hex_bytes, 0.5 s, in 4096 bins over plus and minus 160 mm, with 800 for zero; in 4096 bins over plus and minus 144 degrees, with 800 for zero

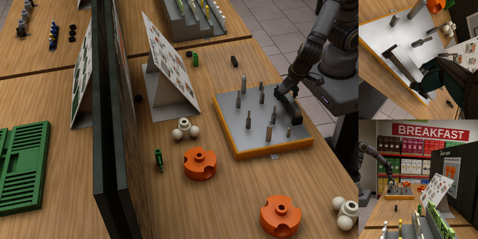R 335 856 1023, 35 89 30, -91 39 -9, 14, tips 12 26 105, 18 53 105, 4 53 104. Base. Camera 949, -5 67 74, 100 8 0

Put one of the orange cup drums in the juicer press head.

7FD8007EF8008008008E17FF7D780080083180D7F482780C800800800
